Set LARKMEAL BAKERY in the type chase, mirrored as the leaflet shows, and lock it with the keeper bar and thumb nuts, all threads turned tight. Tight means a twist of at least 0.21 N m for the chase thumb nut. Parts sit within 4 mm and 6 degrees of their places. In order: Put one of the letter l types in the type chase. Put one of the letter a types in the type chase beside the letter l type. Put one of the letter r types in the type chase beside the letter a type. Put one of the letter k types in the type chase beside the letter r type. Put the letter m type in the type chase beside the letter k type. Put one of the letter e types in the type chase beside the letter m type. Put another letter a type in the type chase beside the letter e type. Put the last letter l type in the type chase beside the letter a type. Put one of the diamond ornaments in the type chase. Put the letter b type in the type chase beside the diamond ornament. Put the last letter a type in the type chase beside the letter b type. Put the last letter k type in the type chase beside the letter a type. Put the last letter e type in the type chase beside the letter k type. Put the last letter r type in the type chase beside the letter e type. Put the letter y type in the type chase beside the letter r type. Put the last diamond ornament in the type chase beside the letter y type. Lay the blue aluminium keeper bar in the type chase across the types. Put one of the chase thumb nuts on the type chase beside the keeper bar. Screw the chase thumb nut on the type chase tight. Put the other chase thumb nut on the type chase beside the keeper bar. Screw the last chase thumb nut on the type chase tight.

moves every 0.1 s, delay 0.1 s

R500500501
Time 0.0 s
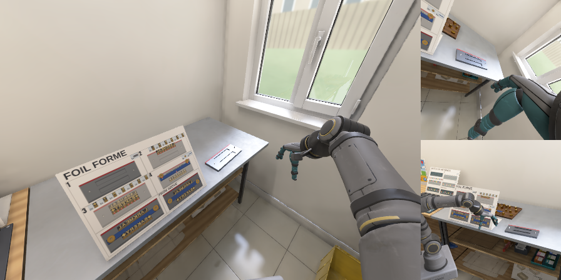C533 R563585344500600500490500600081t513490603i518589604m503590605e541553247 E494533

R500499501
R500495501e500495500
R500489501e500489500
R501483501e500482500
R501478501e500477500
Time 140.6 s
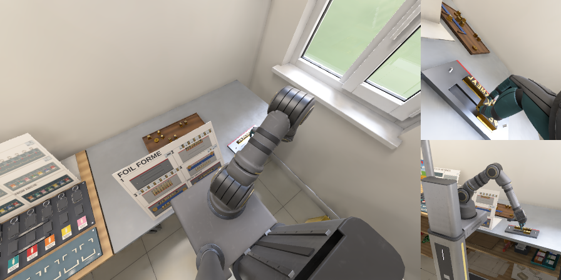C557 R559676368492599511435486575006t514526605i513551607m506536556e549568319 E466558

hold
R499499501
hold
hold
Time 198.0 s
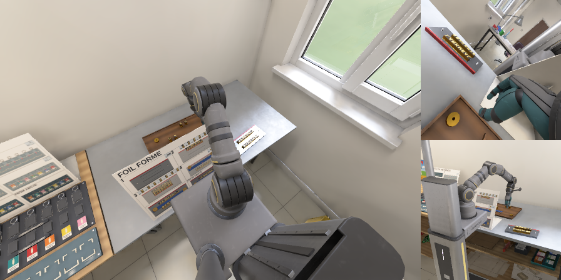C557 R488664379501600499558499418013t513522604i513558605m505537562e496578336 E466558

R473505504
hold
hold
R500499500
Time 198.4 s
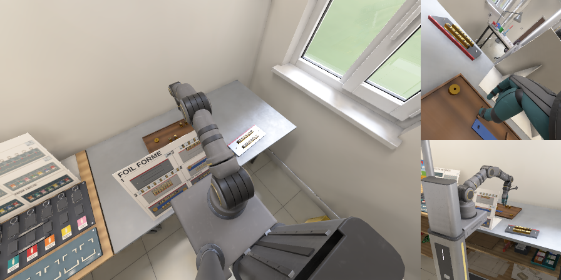C557 R475666380500600500557500418013t513522604i513558605m505537562e487586336 E466558

hold
hold
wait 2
R502500500
hold
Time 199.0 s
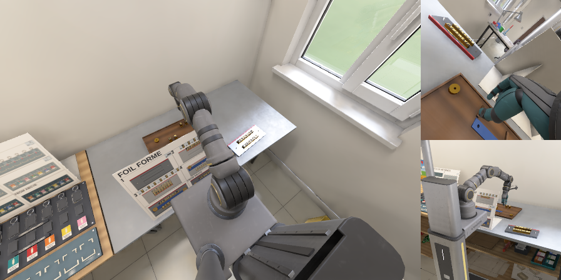C557 R475666380500600500557500418013t513522604i513558605m505537562e487586336 E466558

hold
hold
hold
R500499500 B500504500
B500517498
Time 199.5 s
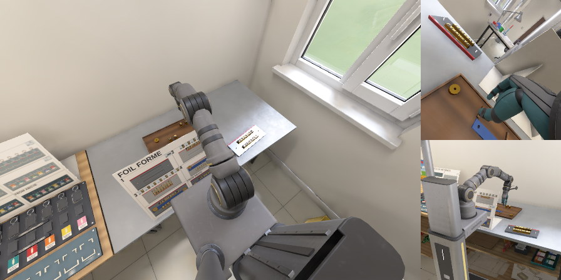C557 R475666380500600500557500418013t513522604i513558605m505537562e487586336 E466558

R499499500 B500532496
B500540494
B499536495
B499522497
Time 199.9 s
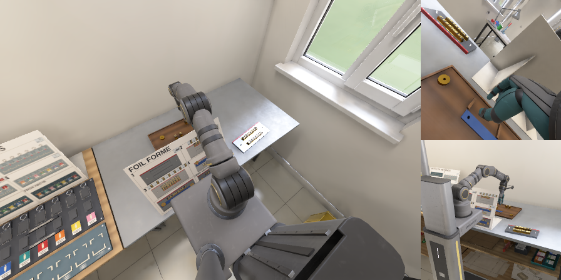C557 R475666381500600500557500418013t513522604i513558605m505537562e489586338 E466558

hold
hold
hold
hold
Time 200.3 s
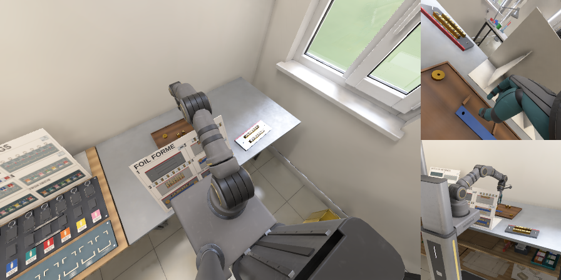C557 R475666380500600500557500418013t513522604i513558605m505537562e487586336 E466558

hold
hold
R492503496
R482507491e487505495
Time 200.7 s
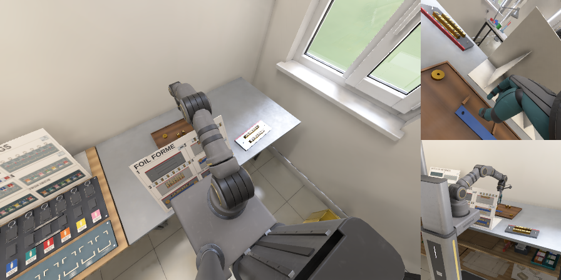C557 R475666380500600500557500418013t513522604i513558605m505537562e487586336 E466558

R465516482e472512489
R454523477e461520483
R459527479e465523485
R472525487500501500500e476523489
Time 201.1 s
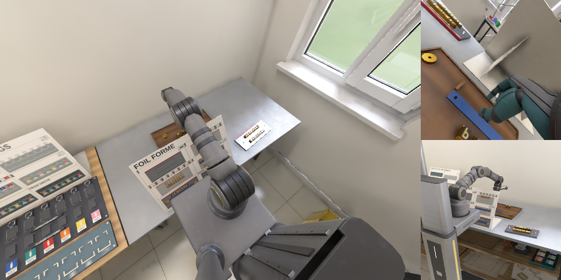C557 R464671375500600500557500418013t513522604i513558605m505537562e480589333 E466558

R488517494
hold
R499502500500500501500
hold
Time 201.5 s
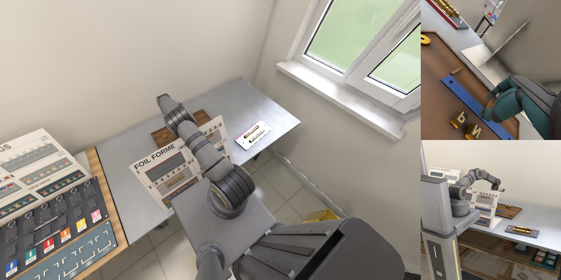C557 R458677372500600500557500418013t513522604i513558605m505537562e474595331 E466558

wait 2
Rt499496501i499504501
Rt500487502i499515502
Rt500476500i500525500
Rt500472498i500526498
Rt500478497i501518497
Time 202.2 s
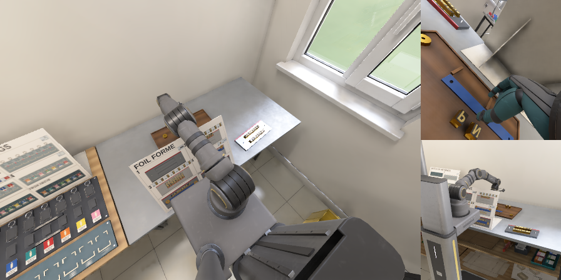C557 R458677372500600500557500418030t513511606i512571607m505537562e474595331 E466558

hold
hold
hold
Rt500507501i500498501
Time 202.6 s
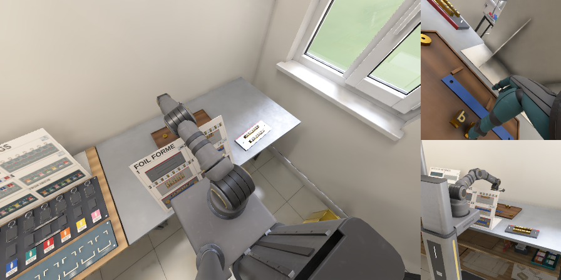C557 R458677372500600500557500418061t512489603i513588604m505537562e474595331 E466558

Rt500510499i499492501
Rt500512495i500489496
Rt500513488i500488491
Rt500511488i500489487
Rt500511491i500490490
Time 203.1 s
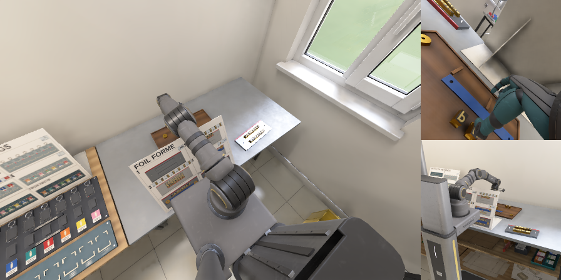C557 R458677372500600500557500418038t513505597i513574599m505537562e474595331 E466558

Rt501510495i501490494
Rt500500499i500500501
Rt500503499i500497499m500500498
Rt500502500m500500501
Rt500504499i501495498m500499500
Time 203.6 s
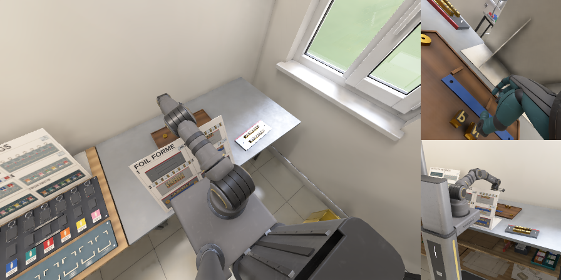C557 R458677372500600500557500418027t513513591i513567593m505537562e474595331 E466558

Rm500500498
Rm500500497
Rm500500501
Rt500499500i500498500m500500502
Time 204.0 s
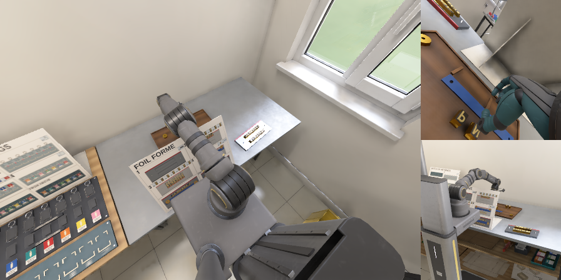C557 R458677372500600500557500418020t513517590i514562591m505537560e474595331 E466558

Rt501500500i500500501m500500503
R501500500m500500501
R501505499i500501500
R501512499
R501522499
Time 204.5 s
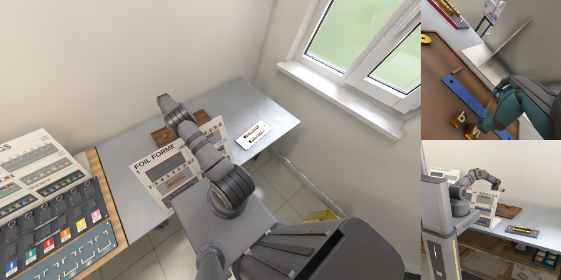C557 R459677372500600500557500418020t514517590i514562592m505537562e474595331 E466558

R500528499
R501528499
R500522499
R501513500
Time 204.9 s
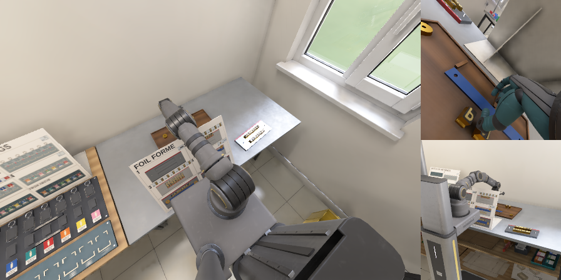C557 R459686372500600500557500418020t514517590i514562591m505537562e474601332 E466558

hold
hold
hold
Rt500505501i500496501
hold
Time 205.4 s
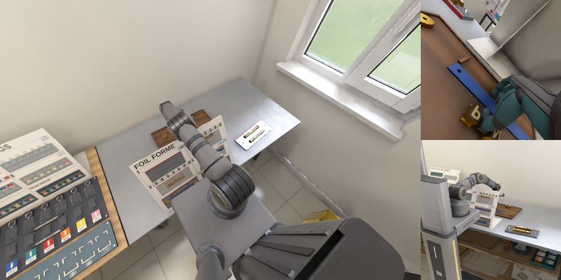C557 R459689372500600500557500418020t514517590i514562591m505537562e474604332 E466558

Rt500504500i500495500
Rt500503500i501495500
Ri501495500
Ri500496501
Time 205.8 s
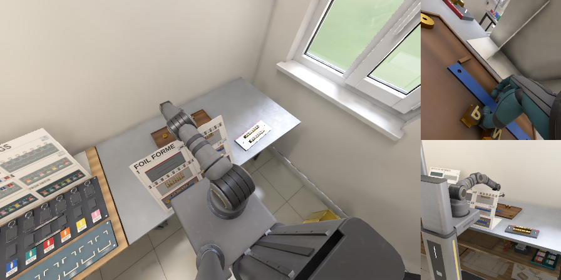C557 R459689372500600500557500418013t514521591i514557591m505537562e474604332 E466558

R500500500t500502500i500500501
Rt500502499i500497499m500500499
Rt500507496i501493496m500500497
Rt501510495i502489494
Rm500500497
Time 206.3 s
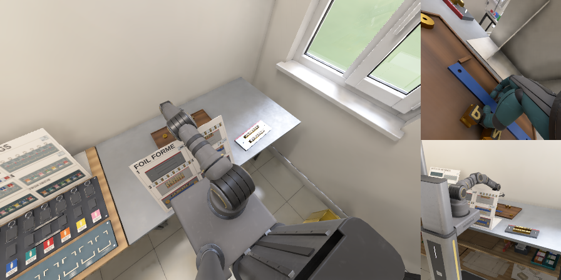C557 R459689372500600500557500418010t514523590i515554591m505537561e474603332 E466558

Rt501512496i502488495m500500497
hold
Rm500500497
Rt501512495
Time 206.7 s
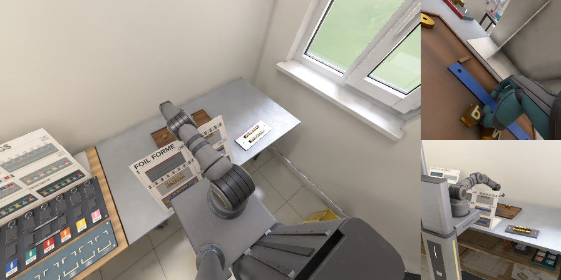C557 R459689372500600500557500418010t514523591i515554591m505537557e474603332 E466558

hold
R500495500m500500498
R500485500499500500500
R500476501498500501500
R501470501497500501500m500501498
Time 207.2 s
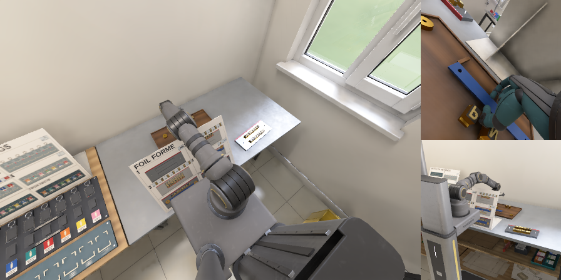C557 R459686372500600500557500418010t514523591i515554592m505537554e474602332 E466558

R501474501497500501500
R501483500
hold
hold
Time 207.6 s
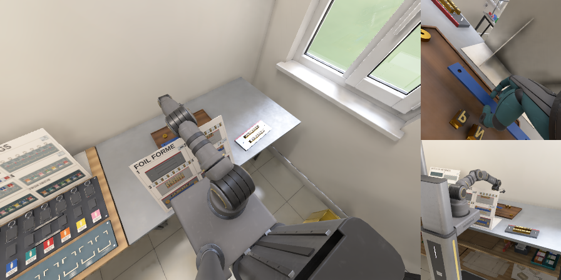C557 R459679372499600497557498418010t514523591i515554592m505538553e474597332 E466558

hold
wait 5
R507496503
R517491507500499501500
R533483514
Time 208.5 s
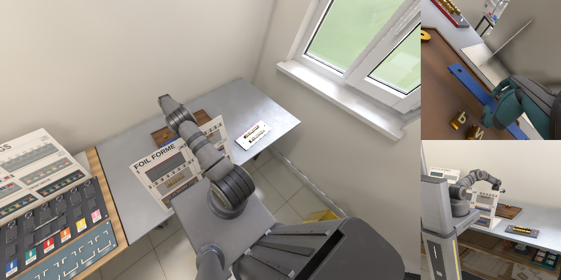C557 R460678372499600497557498418010t514523591i515554592m505538553e475597332 E466558

R547477519500498500500
R557471520500497500500
R558469516500496500500
R548471509500496500500
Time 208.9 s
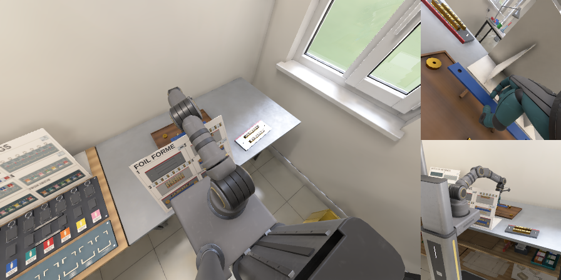C557 R475671378498600497559499419010t514523591i515554592m505538553e479590333 E466558

R533478502
R517487498500498499500
R507494498
hold
